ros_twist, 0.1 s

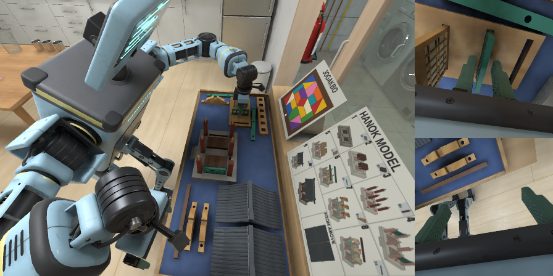R 402 -363 1030, 0 0 -100, -1 -100 0, 110. L 511 318 851, -1 1 -100, 15 -99 -1, 25. Base. Camera 549 -438 1506, -18 62 -76, 96 27 -1

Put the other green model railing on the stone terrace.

right_twist: {linear: {x: 0.000, y: 0.000, z: 0.000}, angular: {x: 0.00, y: 0.00, z: 0.00}}
right_gripper: {position: 0.110}
left_twist: {linear: {x: 0.000, y: 0.000, z: 0.000}, angular: {x: 0.00, y: 0.00, z: 0.00}}
left_gripper: {position: 0.000}
cmd_vel: {linear: {x: 0.000, y: 0.000}, angular: {z: 0.00}}
